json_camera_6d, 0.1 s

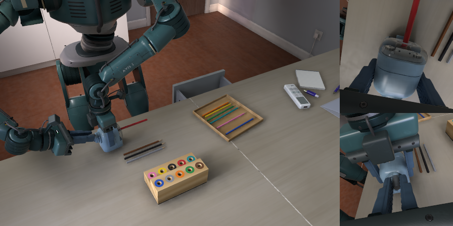R -261 75 947, 75 -1 66, 55 55 -62, 13. L -215 81 1002, 1 76 65, 56 53 -64, 61. Base. Camera 762, 0 -76 -65
{"right": {"position": [-0.261, 0.075, 0.947], "rotation": [0.358, -0.832, -0.424, 0.551, 0.555, -0.623], "gripper": 0.013}, "left": {"position": [-0.215, 0.081, 1.002], "rotation": [0.831, -0.367, 0.418, 0.557, 0.534, -0.636], "gripper": 0.061}, "base": [0.000, 0.000, 0.000]}

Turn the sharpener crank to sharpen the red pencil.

{"right": {"position": [-0.251, 0.109, 0.955], "rotation": [0.359, -0.832, -0.423, 0.547, 0.555, -0.627], "gripper": 0.012}, "left": {"position": [-0.215, 0.083, 1.005], "rotation": [0.833, -0.364, 0.416, 0.553, 0.531, -0.642], "gripper": 0.044}, "base": [0.000, 0.000, 0.000]}
